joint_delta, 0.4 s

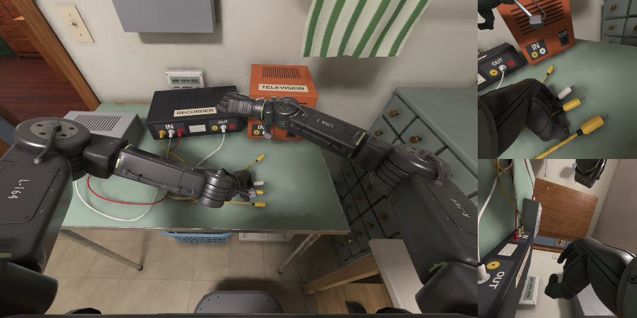R joints 70 28 -78 78 -32 18 44, 651 41 170, 78 49 -39, -36 86 36, 13, tips 14 21 90, 14 58 91, 5 37 62, -8 34 55, -18 33 50. L joints 85 27 -116 119 25 -56 119, 431 -36 6, -6 -37 -93, -99 15 0, 12, tips 14 -22 90, 14 -57 92, 6 -37 63, -8 -34 56, -18 -33 50. Torso joints 739. Base. Head 0 50. Camera 129 0 527, 64 0 -77, 0 -100 0

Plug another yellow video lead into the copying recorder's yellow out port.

R499500500499500500499501t500500500i500500500m500500500r500500499l500500499 L492460498475497494517500t500500500i500499501m500500499r500500500l500500500 B500500500 E500500
